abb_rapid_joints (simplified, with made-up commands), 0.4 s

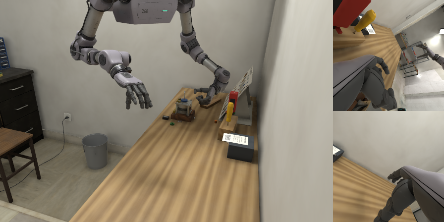R joints -40 8 138 0 -40 0, 323 -291 287, 35 -8 -93, 93 13 34, 96, tips 15 -12 123, 26 105 124, 5 106 125, -16 106 122, -40 102 103. L joints -20 28 86 106 -84 -6, 188 204 170, -55 -84 -2, -78 50 38, 23, tips 15 -20 108, 23 -73 110, 5 -44 74, -11 -40 66, -27 -38 59. Torso joints 698. Base. Camera 1026 -805 658, -66 63 -41, 68 73 3
T_ROB_R: MoveAbsJ [-40.0,8.4,137.6,0.0,-40.4,-0.2], v10, fine, tool0;
T_ROB_R: g_MoveTo 96.0;
T_ROB_R: Set_thumb [15.0,-12.1,123.1];
T_ROB_R: Set_index [25.9,105.4,124.4];
T_ROB_R: Set_middle [5.0,106.3,125.3];
T_ROB_R: Set_ring [-16.1,106.2,121.7];
T_ROB_R: Set_little [-39.7,102.0,103.2];
T_ROB_L: MoveAbsJ [-20.5,28.1,86.0,106.0,-84.4,-6.1], v10, fine, tool0;
T_ROB_L: g_MoveTo 23.4;
T_ROB_L: Set_thumb [15.2,-20.1,108.2];
T_ROB_L: Set_index [23.3,-73.1,109.5];
T_ROB_L: Set_middle [5.0,-43.8,73.9];
T_ROB_L: Set_ring [-11.3,-40.1,66.2];
T_ROB_L: Set_little [-27.0,-37.6,59.3];
Set_torso [697.6];
Set_base [0.0,0.0,0.0];

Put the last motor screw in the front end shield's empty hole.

T_ROB_R: MoveAbsJ [-40.1,8.5,137.6,0.0,-40.4,-0.1], v10, fine, tool0;
T_ROB_L: MoveAbsJ [-18.7,26.5,86.5,92.5,-84.0,-22.4], v150, fine, tool0;
T_ROB_L: Set_thumb [15.3,-19.9,108.2];
T_ROB_L: Set_index [23.3,-72.4,109.5];
T_ROB_L: Set_middle [5.0,-43.8,74.0];
T_ROB_L: Set_ring [-11.4,-40.0,65.9];
T_ROB_L: Set_little [-27.3,-37.5,59.4];
Set_base [-0.1,0.0,0.0];
